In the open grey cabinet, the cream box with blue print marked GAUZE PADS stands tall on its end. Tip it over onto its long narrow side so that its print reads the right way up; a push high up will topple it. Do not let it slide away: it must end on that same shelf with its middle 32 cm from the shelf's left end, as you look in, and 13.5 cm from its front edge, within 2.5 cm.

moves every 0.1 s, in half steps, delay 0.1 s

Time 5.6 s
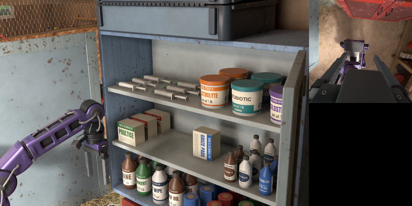C518 R445663547500600500572500430080e378637505

hold
R500494500
R500480500e500482500
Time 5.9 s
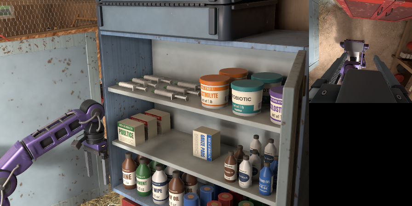C518 R445663547500600500572500430080e378637505

R500466500e500464500
R500454500e502456500
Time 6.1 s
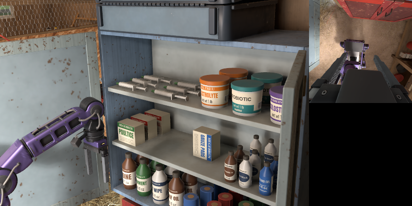C518 R445659547501600500572500430080e378634505

R500450500e504460504
R500456500e502460502
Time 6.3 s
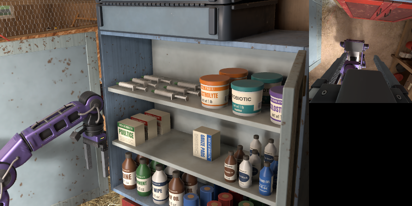C518 R446653547500600500572500430080e378629505

R500466500e498460498
R500478500e493464495
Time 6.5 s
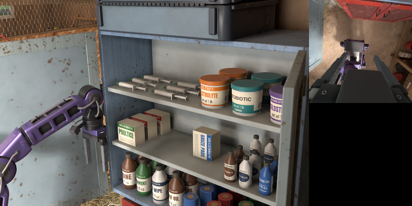C518 R446649547500600500572500430080e378625505

hold
R500500500
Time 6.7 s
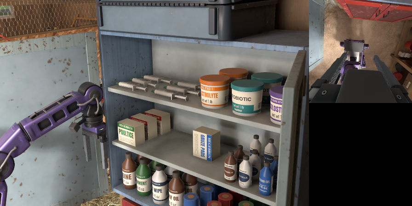C518 R445648547501600500572500430080e378622505

hold
hold
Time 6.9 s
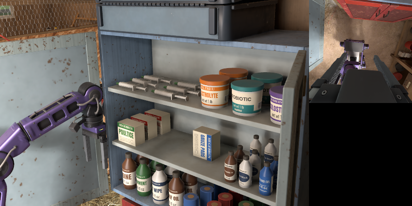C518 R445648547500600500572500430080e378622505

hold
R543498504513506493500
R587494505527512487500
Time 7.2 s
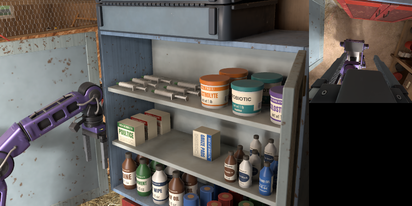C518 R446648547501600501572500430080e379623505

R607492505533512485500
R604492510533512485500
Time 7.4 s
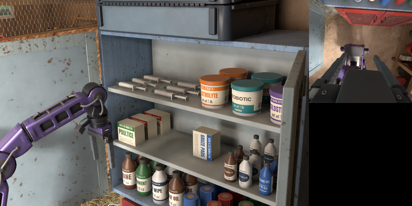C518 R458648548507599512568505427080e383624505

R602490514534514482500
R604492514534514482500
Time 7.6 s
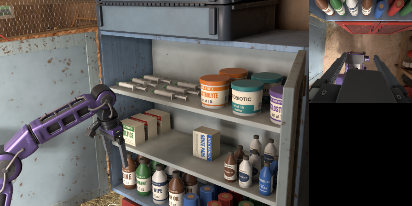C518 R472647549515595527564511424080e387625506

R602490516533514485500
R605490519533514485500
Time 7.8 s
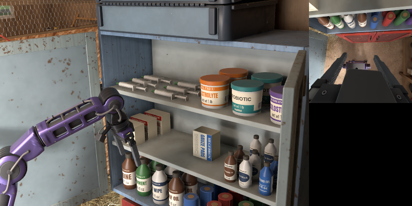C518 R480646550521591535562516423080e392626506

R603490524532512483500
R599488524532512483500
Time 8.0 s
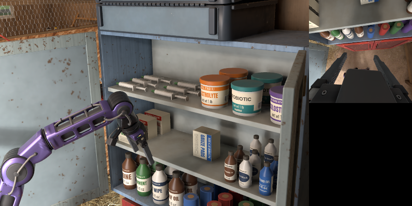C518 R492645552528585545559522422080e398629506

R599488528532514483500
R600490532532514483500
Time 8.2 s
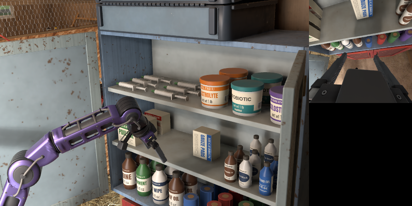C518 R503644555535577553557528422080e403631506

R596488536534514482500
R597488540535512484500
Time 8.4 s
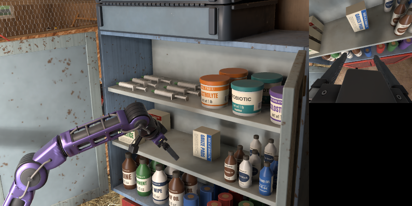C518 R514643559543568560554534423080e408634506

R593488547533512485500
R592492553532514483500
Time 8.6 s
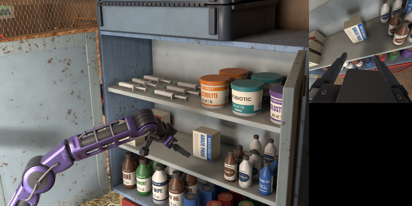C518 R524641563549557566553540425080e414638507

R583490562532514483500
R573490561531512485500
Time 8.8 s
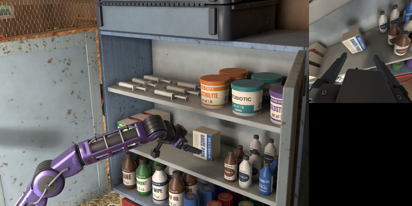C518 R534640569556546569552546428080e418642509

R544494542521508490500
hold
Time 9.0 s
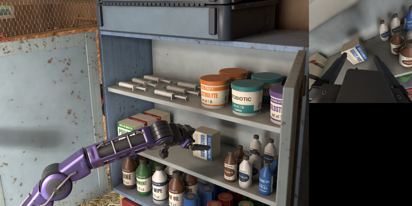C518 R542640575560536571551551431080e422645510

R498496502
hold
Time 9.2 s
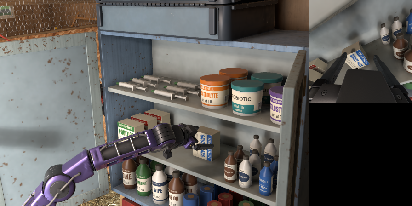C518 R542639575561534571551551431080e421644510

R501502506
R507506525508500495500
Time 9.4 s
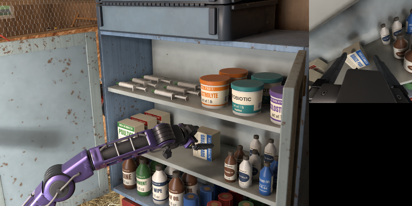C518 R542639576561534571551551431080e421644511

R519512548513500491500
R530514557515500488500
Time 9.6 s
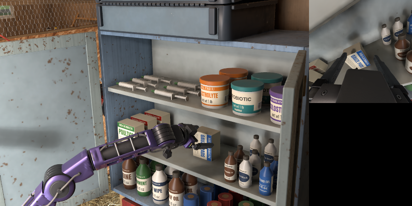C518 R543640579562530572553553433080e422646512

R538506554517500488500
R537504546517502490500
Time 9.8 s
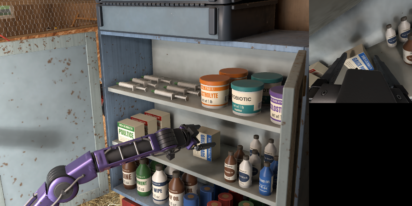C518 R547641586563523574555554436080e426650514

R528498539515502488500
R492472543500498482500
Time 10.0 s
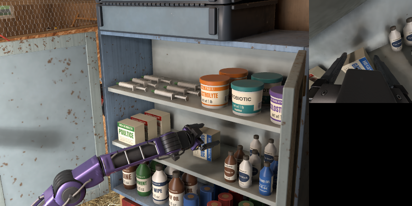C518 R551642591565516575556556439080e429654516

R457450551485496475500
R434446559479496472500
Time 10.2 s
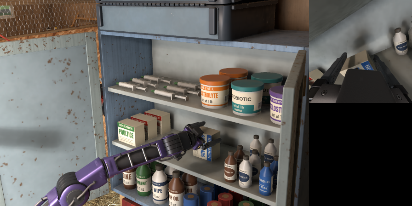C518 R549638595565513575561550439080e427652518

R426462564477496472500
R425484570475496472500
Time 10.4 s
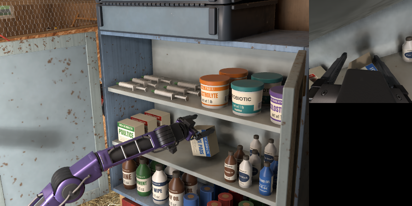C518 R541633602565512575567538436080e421647520

R428498566477496476500
R456504541486496485500
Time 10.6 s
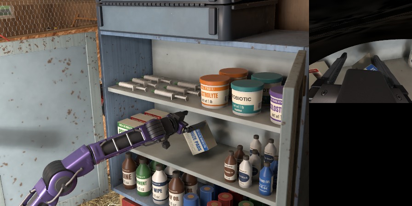C518 R531631612565512575572522434080e415643521

R485502512
hold
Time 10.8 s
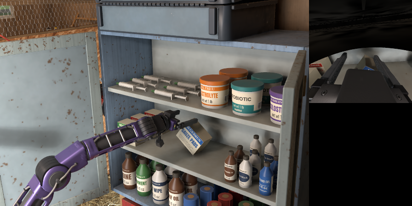C518 R529632613565512575573519434080e414642521

R500498500500500500500
hold
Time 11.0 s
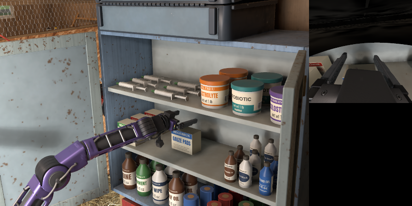C518 R529632613565512575573519434080e414642521

R495502494
R470502467492498501500e461464476
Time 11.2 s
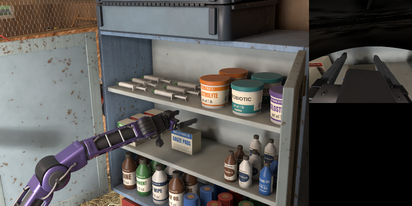C518 R529632613565512575573519434080e413641521

R441502438486498503500e431440455
R426504423482498504500
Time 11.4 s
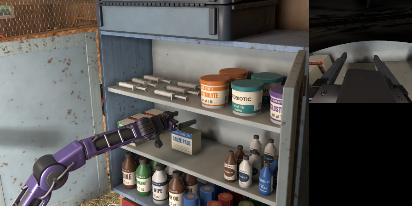C518 R525632609564515575573516434080e406635516

R428514423478496504500
R428518425474496505500
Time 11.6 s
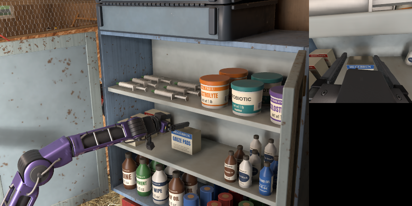C518 R517633600564521574574513433080e397629510

R428518423474496505500
R428518423474496505500
